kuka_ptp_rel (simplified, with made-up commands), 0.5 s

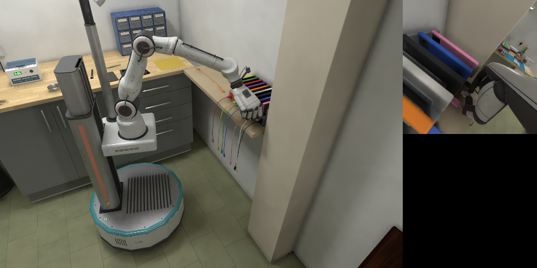R joints 10 17 96 -48 52 62, 692 -181 927, 11 10 -99, 44 -89 -4, 1, tips 25 50 155, 26 81 157, 9 64 89, -15 61 80, -31 59 72. Torso joints 392. Base. Camera 241 -1273 1728, 13 78 -61, 98 -18 -1

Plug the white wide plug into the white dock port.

PTP_REL {A1 -0.34, A2 0.74, A3 -1.11, A4 -0.09, A5 0.58, A6 -0.10}
GRIP(0.5)
